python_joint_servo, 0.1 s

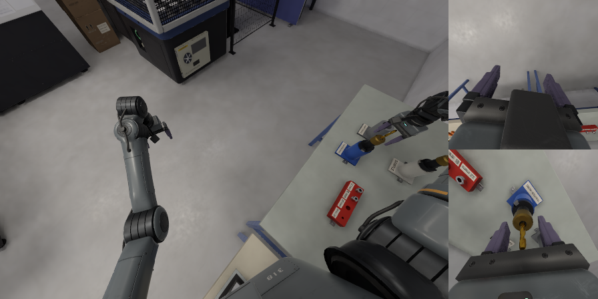R joints -37 119 -59 65 14 47 -145, 196 -838 209, 0 0 -100, 98 -18 0, 60. L joints 46 -12 -6 64 -12 -112 24, 636 86 221, 0 0 -100, 0 -100 0, 94. Torso joints 550. Camera 215 -28 801, 38 -20 -90, -45 -89 0
right.servo_j([-0.648, 2.074, -1.030, 1.131, 0.241, 0.826, -2.527])
right.gripper.move(0.060)
left.servo_j([0.807, -0.215, -0.099, 1.120, -0.205, -1.953, 0.415])
left.gripper.move(0.094)
torso.move(0.550)

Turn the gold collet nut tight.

right.servo_j([-0.674, 2.056, -1.005, 1.121, 0.236, 0.815, -2.530])
